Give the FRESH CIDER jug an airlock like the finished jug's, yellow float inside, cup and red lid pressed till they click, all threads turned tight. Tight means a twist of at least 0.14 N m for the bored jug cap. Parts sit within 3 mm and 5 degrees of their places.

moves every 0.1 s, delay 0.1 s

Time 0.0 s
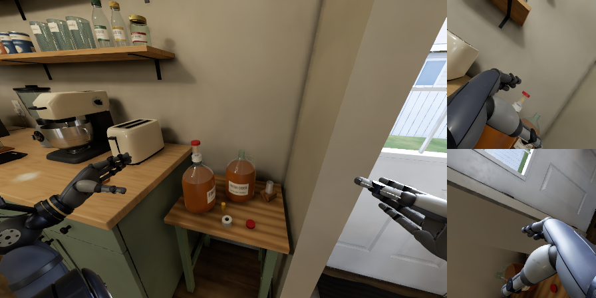C524 R574548310459499591586533539096t515488623i521606624m504606625r487607622l472604602e608609237 L428562341594500534531542415096t515512623i521394624m504394625r487393622l472396602e426639277

hold
B502500495
B507500482
B514500465
R503501501 L503500502 B520499450
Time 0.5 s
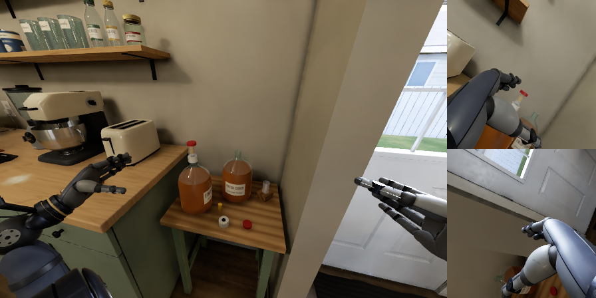C524 R574548310459499591586533539096t515488623i521606624m504606625r487607622l472604602e608609238 L428562341594500534531542415096t515512623i521394624m504394625r487393622l472396602e427639277

L504500502 B524499439
B525498435
R501500499 B525498437
B523499443
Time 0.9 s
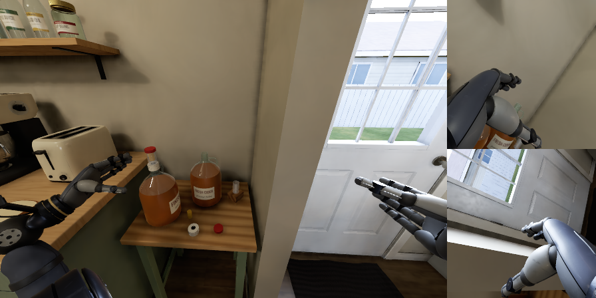C525 R574548310459499591586533539096t515488623i521606624m504606625r487607622l472604602e606609239 L428562341594500534531542415096t515512623i521394624m504394625r487393622l472396602e424639274

B519499455
B513499467
R498499499 B506500484
R497499499 L497499498
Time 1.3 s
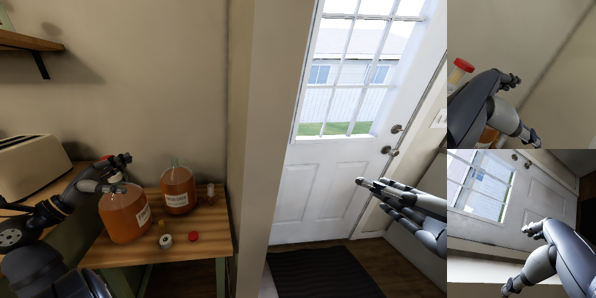C525 R574548310459499591586534539096t515488623i521606624m504606625r487607622l472604602e607609237 L428562341594500534531542415096t515512623i521394624m504394625r487393622l472396602e426639276

hold
hold
hold
L501500500
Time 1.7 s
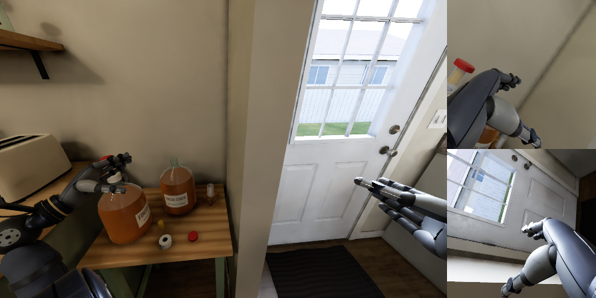C524 R574548310459499591586533539096t515488623i521606624m504606625r487607622l472604602e608609237 L428562341594500534531542415096t515512623i521394624m504394625r487393622l472396602e426639277

hold
hold
hold
hold
hold
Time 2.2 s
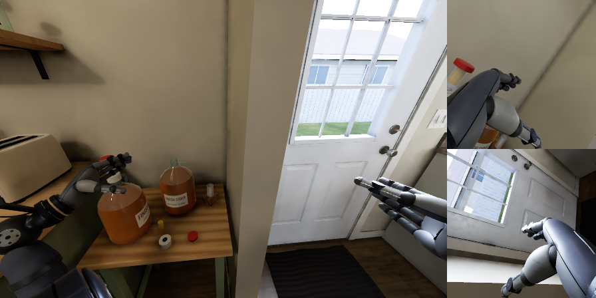C524 R574548310459499591586533539096t515488623i521606624m504606625r487607622l472604602e608609237 L428562341594500534531542415096t515512623i521394624m504394625r487393622l472396602e426639277

Lr500504501
Li501500500m501500500r500524499l501512505
Li502500500m502500500r501558481l505543504
Lr502560455l507563481
Li502500500r502539451l505551456
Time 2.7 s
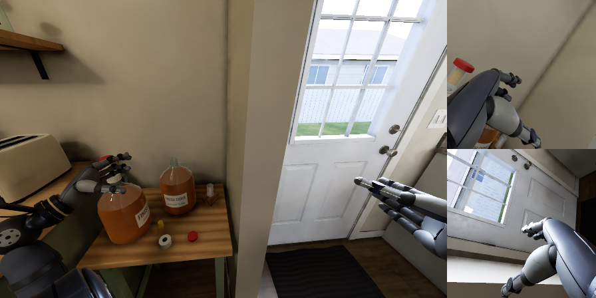C524 R574548310459499591586533539096t515488623i521606624m504606625r487607622l472604602e608609237 L428562341594500534531542415096t515512623i522395624m505394625r487437614l475424609e426639277

Lr502512467l503523458
hold
Ll500498493
L501501500500500501500t500495501i500509501m500506500r500499495l500499495
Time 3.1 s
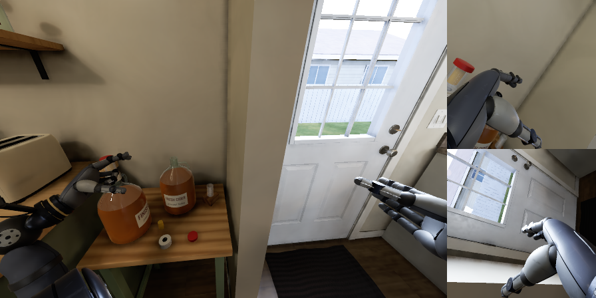C524 R574548310459499591586533539096t515488623i521606624m504606625r487607622l472604602e608609237 L428562341594500534531542415096t515512623i524395624m506394625r490461571l479462564e426639277

L503506501499500504500t500488501i500515501m500512500
L505513502498500508500i500514500m500512500
L507520503498501512500t500487500i500511500m500512500
L508526504497501515500t500489500i500505500m500511500
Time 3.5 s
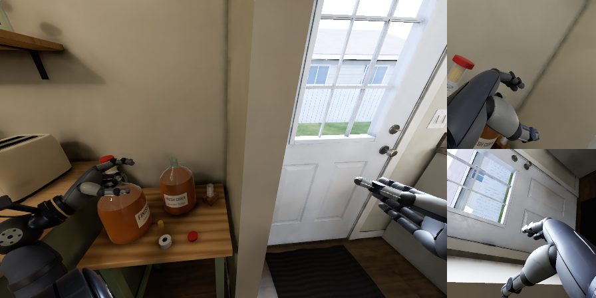C524 R574548310459499591586533539096t515488623i521606624m504606625r487607622l472604602e608609237 L430566341594509534527543414078t515501624i524410625m506406625r490460566l478461560e426639276

L509529505496500516500t500493500i500505500m500505500
L510530504496501517500t500495500m500505500
L510529504497501518500t500494500i500503500r500500499
L509528504497501518500t500499500i500501500m500501500r500500499
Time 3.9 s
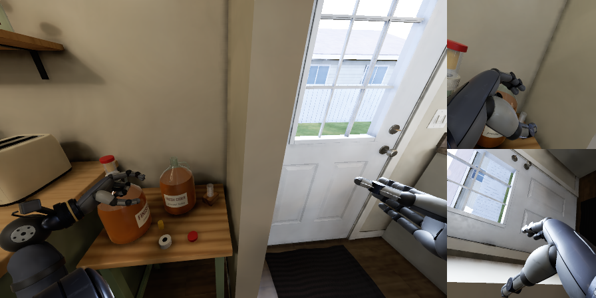C524 R574548310459499591586533539096t515488623i521606624m504606625r487607622l472604602e608609237 L434580343589534531514543411062t515492624i524416625m506414625r490460566l479461560e424639270

L508525503496502518500m500501500r499500500
L507522503496502517500i500499500r500500501
L506519503497502517500t500501500
L505518503497503517500
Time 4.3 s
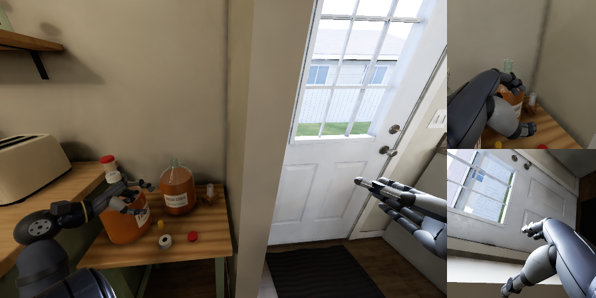C524 R574548310459499591586533539096t515488623i521606624m504606625r487607622l472604602e608609237 L437592345577558526501541409060t515491624i524416625m506416625r490460566l478461560e421638266

L505517503496504517500e486493501
L505516503496504517500
L505515502496503517500
L505514502497503517500
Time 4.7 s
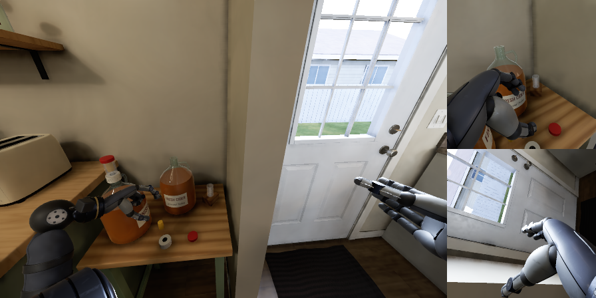C524 R574548310459499591586533539096t515488623i521606624m504606625r487607622l472604602e608609237 L438601346560578518485533407060t515491624i524416625m506416625r490460567l478461560e414635266

L504514502497504517500
L504515502496504517500
L505517503496504517500
L505519502497504517500
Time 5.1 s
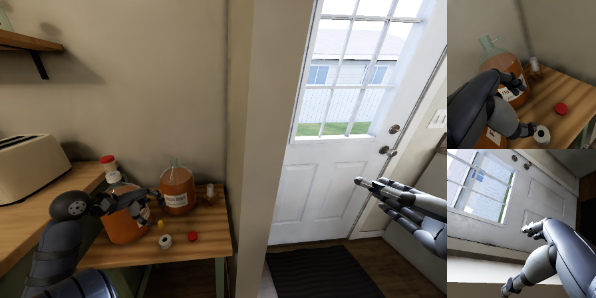C524 R574548310459499591586533539096t515488623i521606624m504606625r487607622l472604602e608609237 L439608347539592510472522406060t515491624i524416625m506416625r490460567l478461560e407630267

L505521502497504517500
L506525502496503517500
L506531503496503516500
L506533503497503514500
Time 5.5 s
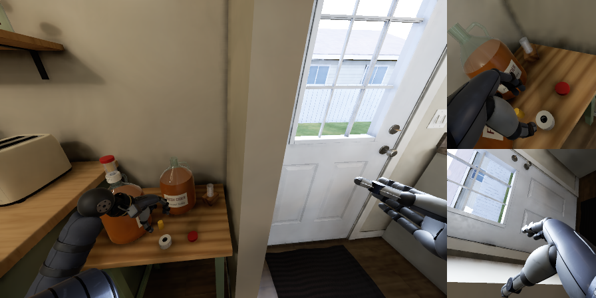C524 R574548310459499591586533539096t515488623i521606624m504606625r487607622l472604602e608609237 L441619347514599503463508407060t515491624i524416625m506416625r490460567l478461560e401625268

L505527501498503510500
L503518501499502506500
L501509500500501503500
hold
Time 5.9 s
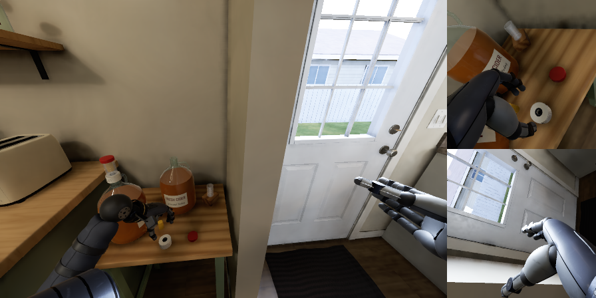C524 R574548310459499591586533539096t515488623i521606624m504606625r487607622l472604602e608609237 L442630348500600500459500409060t515491624i524416625m506416625r490460567l478461560e400624267

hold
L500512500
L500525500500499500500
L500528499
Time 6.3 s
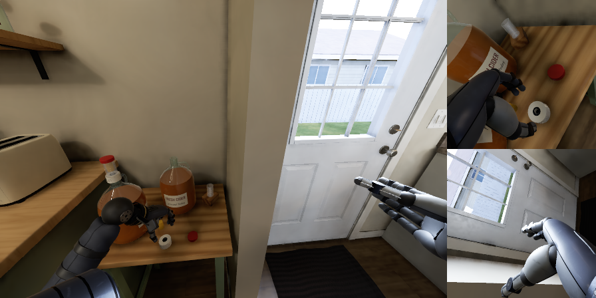C524 R574548310459499591586533539096t515488623i521606624m504606625r487607622l472604602e608609237 L442634348500600500459500409060t515491624i524416625m506416625r490460567l478461560e400624265

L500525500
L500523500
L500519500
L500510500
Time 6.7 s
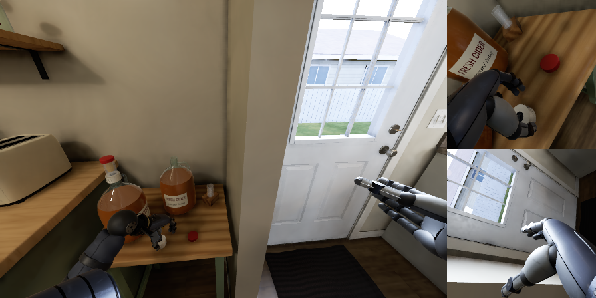C524 R574548310459499591586533539096t515488623i521606624m504606625r487607622l472604602e608609237 L442644348500600500460500409060t515491624i524416625m506416625r490460567l478461560e403627259

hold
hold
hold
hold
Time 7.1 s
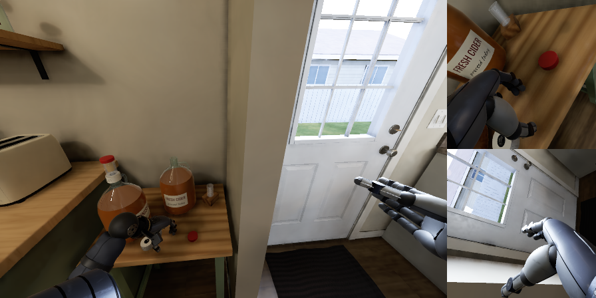C524 R574548310459499591586533539096t515488623i521606624m504606625r487607622l472604602e608609237 L442646348500600500460500409060t515491624i524416625m506416625r490460567l478461560e404627258

L499487499501501500500
L497473498502503501500
L494468498505508503500
L492468498508512505500e489490503
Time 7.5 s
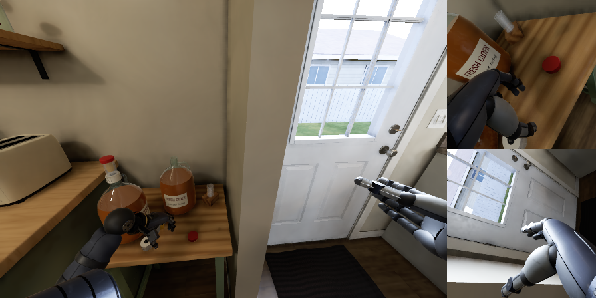C524 R574548310459499591586533539096t515488623i521606624m504606625r487607622l472604602e608609237 L441641347499600502458501409060t515491624i524416625m506416625r490460567l478461560e402626259

L490472498509514505500e491491500
L490477499509514505500
L488482498508514506500
L486486496506514508500
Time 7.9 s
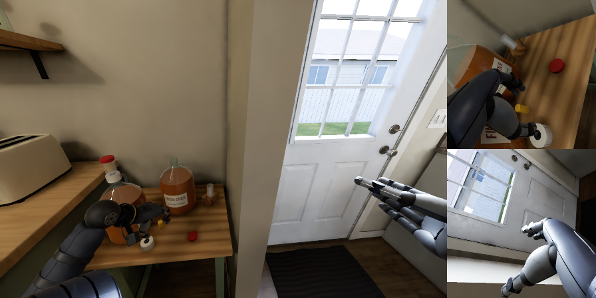C524 R574548310459499591586533539096t515488623i521606624m504606625r487607622l472604602e608609238 L437628347493599516440509420060t515491624i524416625m506416625r490460567l478461560e398622259

L484493493504514509500
L482500492503513510500
L484509493502510509500
L488516496501507507500
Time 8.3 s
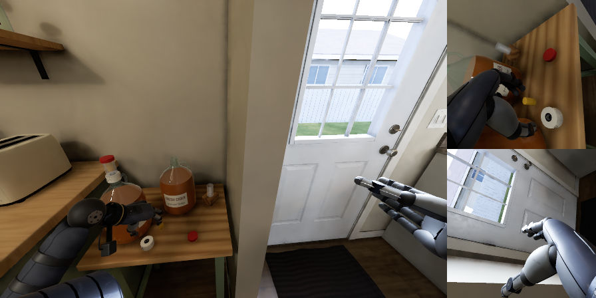C524 R574548310459499591586533539096t515488623i521606624m504606625r487607622l472604602e608609238 L429625345483595526422504437060t515491624i524416625m506416625r490460567l478461560e394617255

L492519499500504504500
L496518501
L499511501
hold
